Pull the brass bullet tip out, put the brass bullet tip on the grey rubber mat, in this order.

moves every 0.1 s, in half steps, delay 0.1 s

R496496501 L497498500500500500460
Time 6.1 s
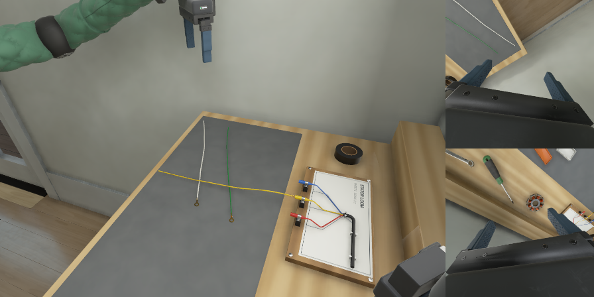C537 R523548249500600500460500591110e453546158 L481563432500600500459500591110e371559467

L503500489500504500460e513496491
L514504468500508500460e521480487
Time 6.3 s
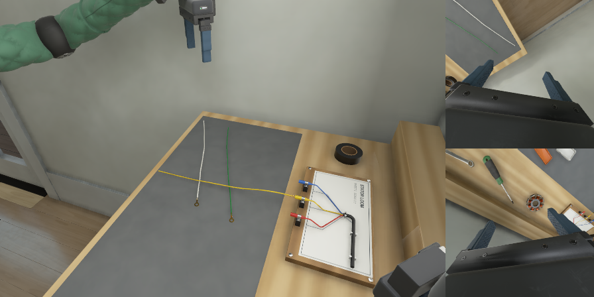C537 R523548249500600500460500591110e453546158 L482563431500600500460500592082e371559467

L527508443500514500460
L538512423500518500472
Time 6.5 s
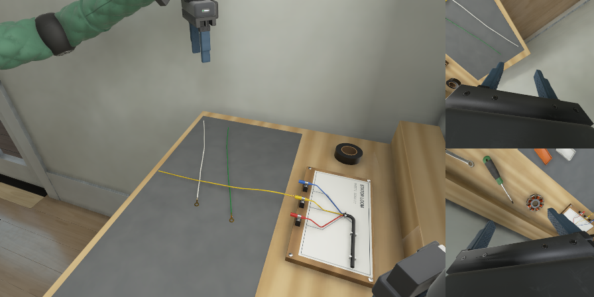C537 R523548249500600500460500591110e453546158 L485564426500600500464500593043e374556465

Re509502513 L546516410499522499500e543412470
R497496500 L546516410499522499500e536374471
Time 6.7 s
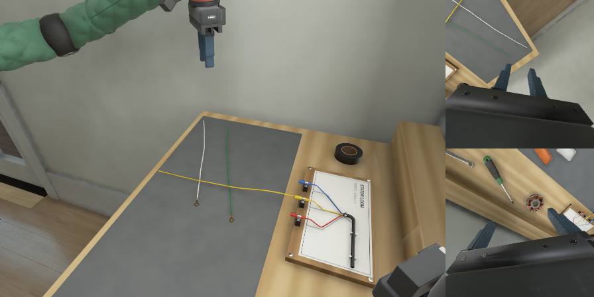C537 R523548250500600500459500591110e453546158 L490567416499600500472500596036e379552462

R494494500 L543510413499522499500e546402459
L543516407499522499500e567468443
